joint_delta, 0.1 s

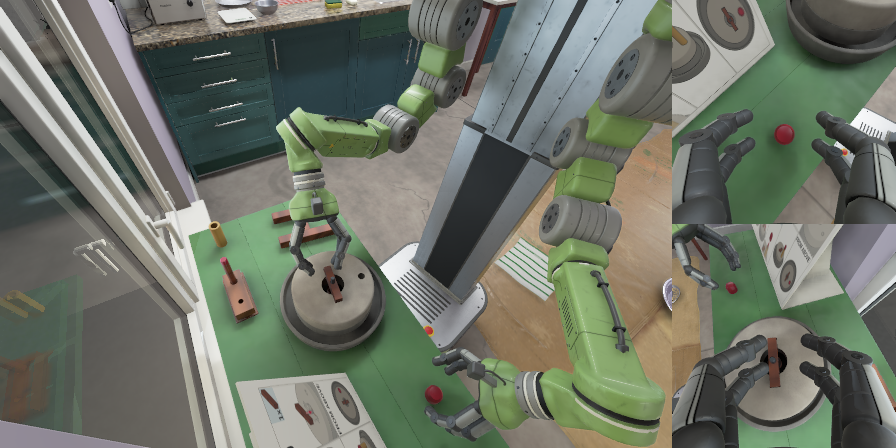R joints -1 -18 71 64 74 -115 76, 548 -40 161, 29 59 -75, 89 -45 0, 37, tips 18 -27 147, 18 27 147, -18 26 147, -18 -27 147. L joints 28 -21 75 45 76 -119 47, 512 260 59, 28 -51 -81, -87 -49 0, 70, tips 18 43 147, 18 -43 147, -18 -43 147, -18 42 147. Torso joints 689. Base. Camera 749 223 672, -43 -48 -76, -76 65 1

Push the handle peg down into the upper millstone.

R542502500502466528521501t500500500i500500500m500500500r500500500 L500500500500500500500501t500500500i500500500m500500500r500500500 B500500500
